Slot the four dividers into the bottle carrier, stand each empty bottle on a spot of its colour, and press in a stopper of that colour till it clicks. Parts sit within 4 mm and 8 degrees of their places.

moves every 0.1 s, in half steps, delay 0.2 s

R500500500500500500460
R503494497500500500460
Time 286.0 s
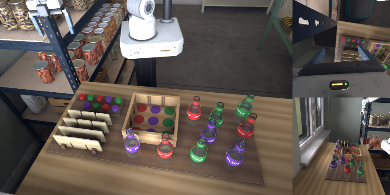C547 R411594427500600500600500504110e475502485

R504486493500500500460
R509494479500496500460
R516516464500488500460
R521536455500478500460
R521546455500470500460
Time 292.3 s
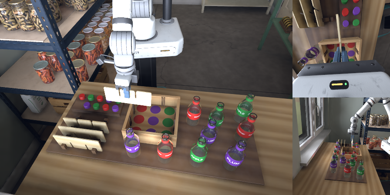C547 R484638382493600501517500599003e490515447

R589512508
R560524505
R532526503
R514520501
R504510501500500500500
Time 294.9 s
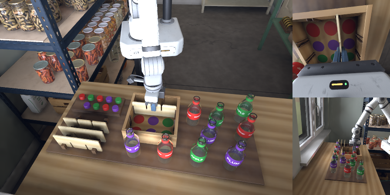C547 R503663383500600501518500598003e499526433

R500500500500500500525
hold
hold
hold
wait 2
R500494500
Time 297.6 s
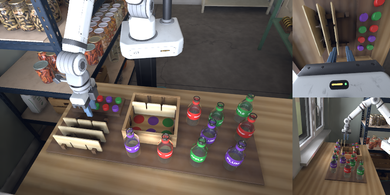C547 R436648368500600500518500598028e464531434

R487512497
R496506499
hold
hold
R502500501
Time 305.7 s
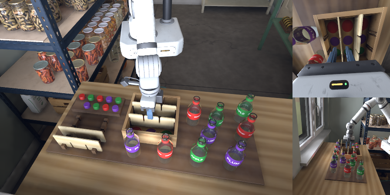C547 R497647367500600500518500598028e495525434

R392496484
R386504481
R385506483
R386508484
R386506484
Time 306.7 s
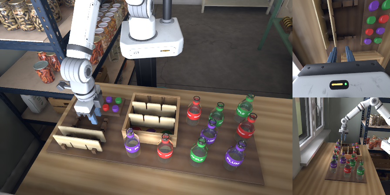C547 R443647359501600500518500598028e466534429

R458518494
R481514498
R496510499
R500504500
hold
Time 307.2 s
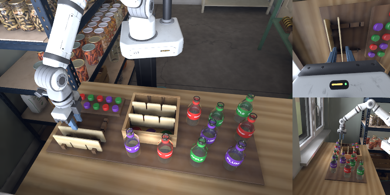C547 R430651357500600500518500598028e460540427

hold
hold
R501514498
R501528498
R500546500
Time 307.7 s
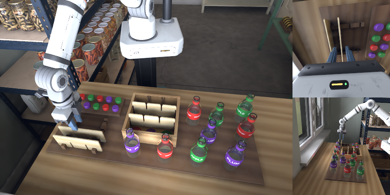C547 R430653357500600500518500598028e460540426

R500556500
R500554500
R500538500
R500518500
hold
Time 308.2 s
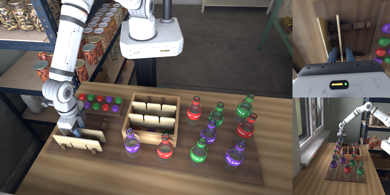C547 R430665357500600500518500598028e459547422

hold
hold
R499500502500498500472
hold
hold
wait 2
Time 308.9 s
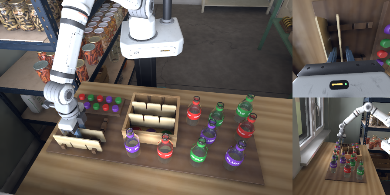C547 R430665357500600500517500599018e459547422

hold
hold
hold
R500492500
R500478500
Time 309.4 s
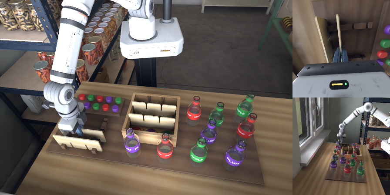C547 R430665357500600500517500599003e459547422

R503452500500502500500
R504424501
R510406503502510501500
R521402506502524501500
R533410507502534501500
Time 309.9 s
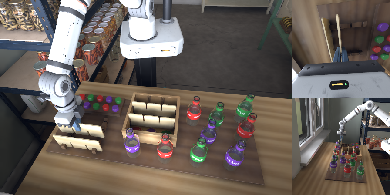C547 R431648357500600500523500597003e461539427

R544422510503538500500
R554434510504538501500
R562442512503540503500
R568450515502540501500
R574458517502540501500
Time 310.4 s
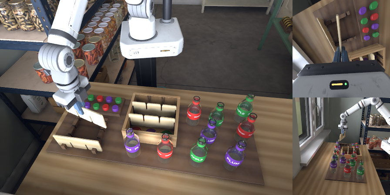C547 R443631359499600502552499586003e470528435

R577466517503540500500
R580470516503540500500
R581474518503540500500
R581478518502540501500
R581484518502540501500
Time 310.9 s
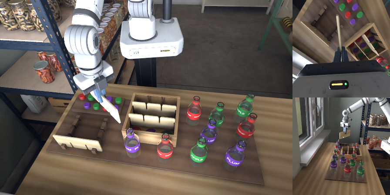C547 R465622364499600505581498559003e480520441

R583488519502538501500
R583492519503538500500
R584496517503540500500
R584502517503540500500
R584510517502540501500
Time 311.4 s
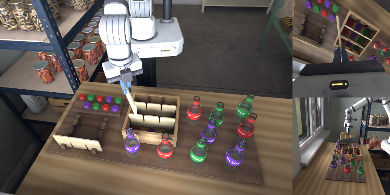C547 R485620368499600506595499530003e490516445

R581522518502540501500
R577536517502540501500
R564552514503538500500
R548568511503534500500
R531566507500524500500
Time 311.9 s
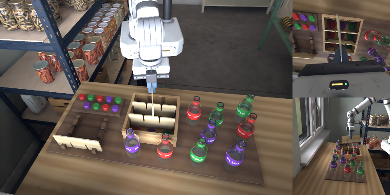C547 R505627372500600508600500494003e498517444

R515552504500512500500
R506532502500504500500
R502518501
R500508500
R500502500
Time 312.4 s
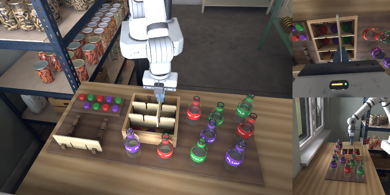C547 R510639373501600509598500483003e500521439

hold
hold
R500510500
R500522500
R500530500
R500530500
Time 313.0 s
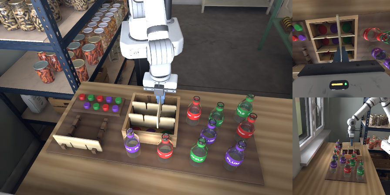C547 R510643373501600509599500483003e501523437

R498526499498502499500
R498522499
R498516499497500500500
R500514500496500502500
R500512500493500502500
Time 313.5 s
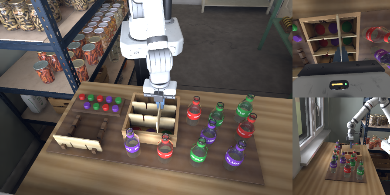C547 R509649373501600507598500482003e501525434

R502514501492500501500
R500522503492500501500
R500532503492500501500
R500540503
R499544502
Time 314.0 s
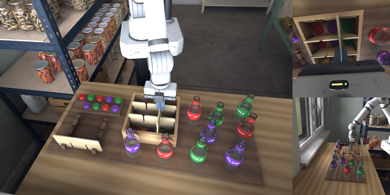C547 R510654373500600501598500482003e502526434

R500540500
R500530500
R500514500
hold
hold
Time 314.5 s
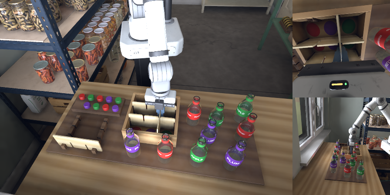C547 R510662374500600500598500482003e502530429

R500500500500500500525
hold
hold
hold
hold
hold
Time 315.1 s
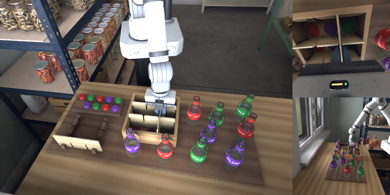C547 R510663374500600500598500482023e502530429

R500498500
R500486500
R500466500
R499436502
R497412500499502502500
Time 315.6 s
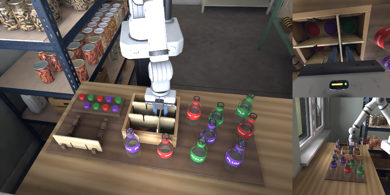C547 R510659373500600500598500482028e502528431

R481404495500512500500
R465414489500522500500
R448438481500532500500
R440462479502538501500
R434480477502540501500
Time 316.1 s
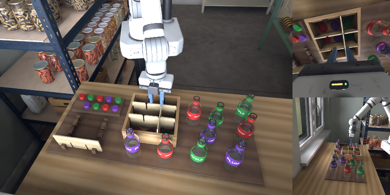C547 R503638371500600499595500468028e498519442

R429490476500540500500
R428498477500540500500
R428504477500540500500
R429510476500540500500
R429512476500540500500
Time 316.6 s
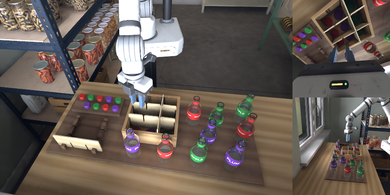C547 R485636365500600500577500436028e489521439

R431514477499540502500
R431514477499540502500
R431514477500540500500
R429514476500540500500
R431516477500540500500
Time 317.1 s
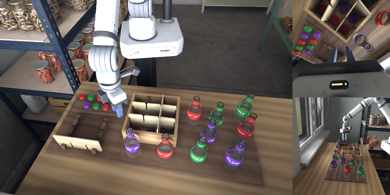C547 R465640359500600500546500411028e480527433

R431516477499540502500
R431514477499538502500
R431514477500538500500
R431514477500540500500
R429516476499540502500
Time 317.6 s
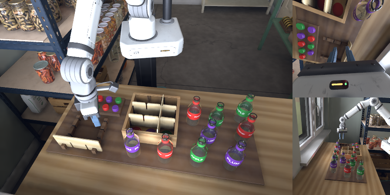C547 R448643353500600500515500401028e471534428

R428518477499538502500
R431522477500534500500
R444524480500522500500
R462524487500510500500
R481518495
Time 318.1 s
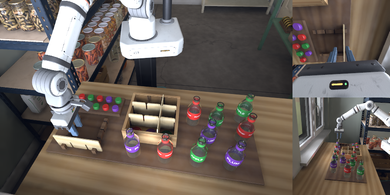C547 R431649347500600500484500401028e461545422

R493512499
R498504499499500502500
R500500500
hold
hold
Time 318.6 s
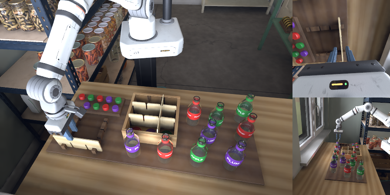C547 R428651347500600500483500402028e460548421

R500514500
R500530500
R500548500
R500556500
R500552503
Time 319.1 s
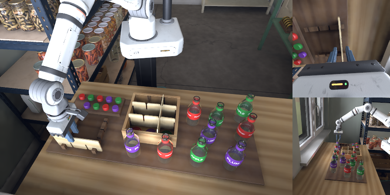C547 R428659346500600500483500401028e459551420

R500538500500502500500
R500520500
R500506500500500500500
hold
hold
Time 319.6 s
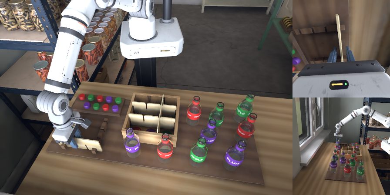C547 R428665347500600500482500402028e458555417

R500500500500500500472
hold
hold
hold
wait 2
R500496500
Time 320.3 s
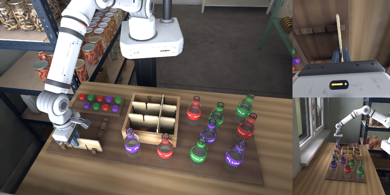C547 R428666346500600500482500402004e458555417

R500486500
R502470501
R503444503
R509422505500496500500
R524424512501484498500
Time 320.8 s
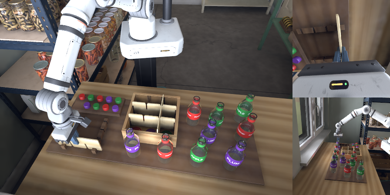C547 R428660347500600500482500402003e459552419

R537440518501472498500
R546456520503464497500
R549466522503462497500
R551474523503462497500
R553480523501462498500
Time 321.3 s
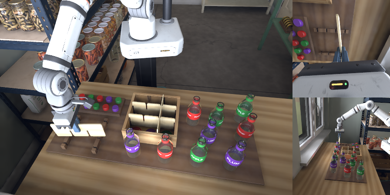C547 R438645351501600501507501400003e465540425

R553484523501462498500
R552486525501462498500
R554486526503462497500
R554488526503462497500
R555490524503462497500
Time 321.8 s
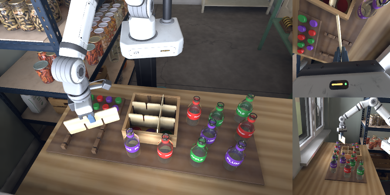C547 R452640357502600503541502409003e472531430

R555488524501462498500
R555488524501462498500
R554488526501462498500
R554490526503462497500
R554488526503462497500
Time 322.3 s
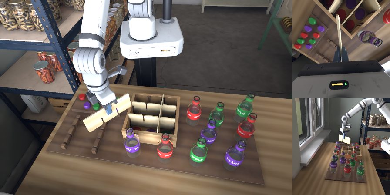C547 R465638363502600505567502426003e480525435

R554488526503462497500
R555488524501462498500
R555492524501462498500
R555494524501462498500
R555498524503462497500
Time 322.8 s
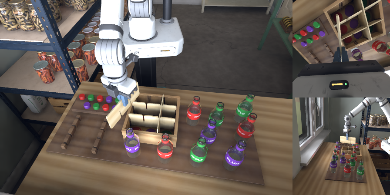C547 R480635370502600507590502457003e487521439

R554504526503464497500
R546516522501474498500
R536526516501486498500
R519522508500494497500
R507514504
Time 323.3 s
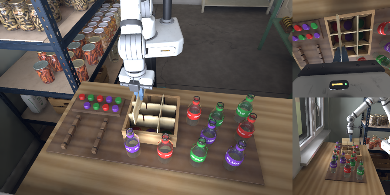C547 R492637375501600509598501481003e493519441

R500506503500500500500
hold
hold
R498498499
hold
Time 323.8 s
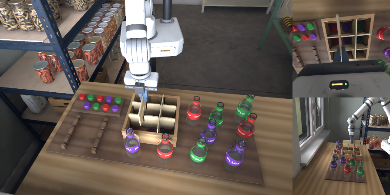C547 R494640376502600509598500483003e493520440

hold
R500510500
R500520500
R500530500499500502500
R500530500
R500528500
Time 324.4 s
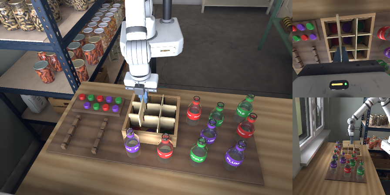C547 R494643376502600509598500483003e493521438

R500522497498500499500
R500518497
R500514500497500500500
R500512500493500502500
R500514500490500502500
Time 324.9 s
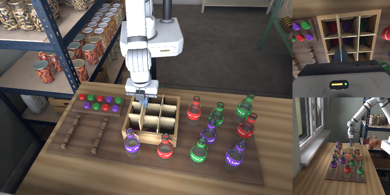C547 R494649376501600508598500483003e493524435

R500522503489500501500
R500532503492500501500
R500540503
R499544502
R500540500
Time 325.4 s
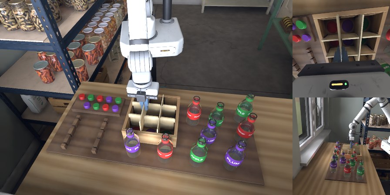C547 R494655376500600500598500483003e494525434

R500528500
R502514501
hold
hold
hold
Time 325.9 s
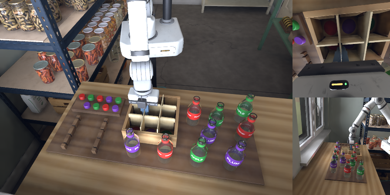C547 R494663376500600500598500482003e494529430

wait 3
R500500500500500500540
R500500500500500500540
R500500500500500500540
R500500500500500500535
hold
hold
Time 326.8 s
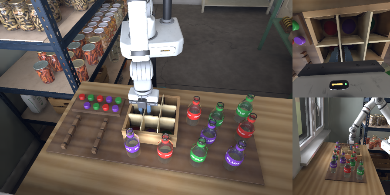C547 R494663376500600500598500482029e494529430

hold
hold
R500498500
R500488500
R500476500
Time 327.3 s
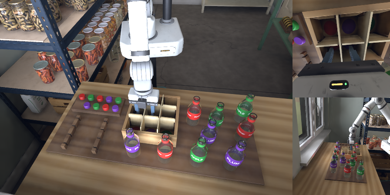C547 R494663376500600500598500482050e494529430

R498452499
R498428496
R494410485
R490404474
R484410453
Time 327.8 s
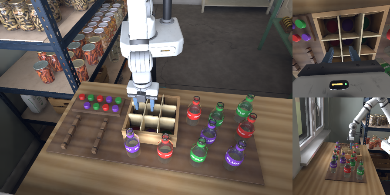C547 R494648375500600500598500482050e493522438

R480420437
R473442419
R471462409
R468482404
R471496406
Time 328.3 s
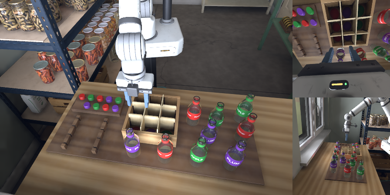C547 R487629355500600500598500482050e491523436

R477510424
R483518448
R489516473
R496512489
hold
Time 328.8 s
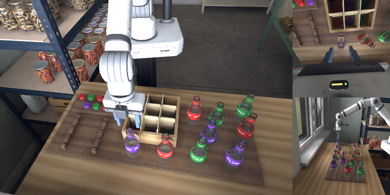C547 R482632340500600500598500482050e488535424

hold
hold
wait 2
R500510500
R499522502
R499536502
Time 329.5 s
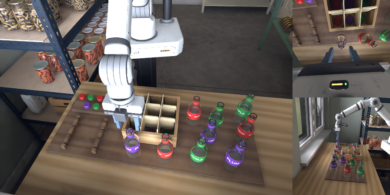C547 R482633340500600500598500482050e488536424

R500544500
R502540501
R500528500
R500512500
hold
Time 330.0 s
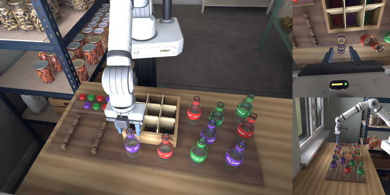C547 R482643340500600500598500482050e488539421

hold
hold
R499500502501500498460
R499500502501500498460
R500500500500500500460
R502498501500500500461
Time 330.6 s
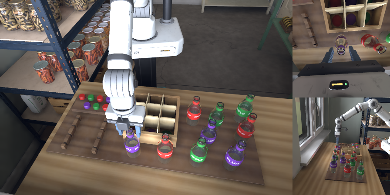C547 R482643340500600500598500482039e487540421

hold
hold
hold
hold
R500492500
R500480500
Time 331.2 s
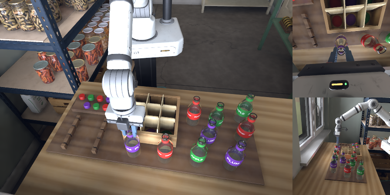C547 R482643340501600500598500482024e487540421

R500458500
R500434500
R500410500
R502398501
R507396511
